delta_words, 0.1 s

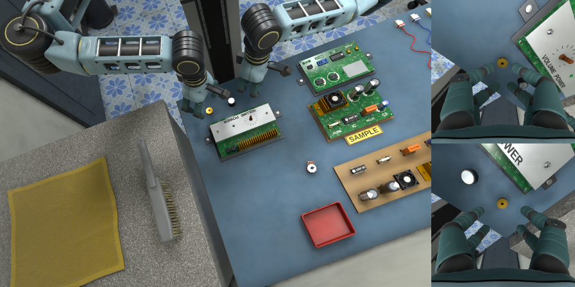R -128 608 341, -7 100 4, -47 0 -88, 59, tips 18 -39 132, 19 36 131, -19 33 131, -19 -33 131. L 17 611 387, -9 100 3, -40 -1 -91, 24, tips 19 20 131, 19 -20 131, -19 -13 129, -19 15 129. Base. Camera 660, -14 93 33, 99 14 0

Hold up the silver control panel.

R right 21 up 28 near 11 ccw 9 tipright 1 open 7t500498500i500504500m500508500r500493500 L right 33 up 27 near 21 tipnear 2 ccw 20 tipleft 4 open 2t500500500i500500500m500493502r500505501 B500500500
